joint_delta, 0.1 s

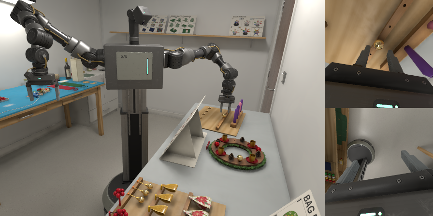R joints -12 129 5 133 -56 20 145, 344 -452 315, 0 0 -100, 0 -100 0, 110. L joints 75 126 -115 105 -53 -1 50, 30 682 90, 0 0 -100, 29 96 0, 44. Torso joints 834. Base. Camera 1397 -43 645, -92 16 -35, 16 99 3

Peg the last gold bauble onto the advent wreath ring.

R500499499500500500499500 L503501490491507502491500 B500500500
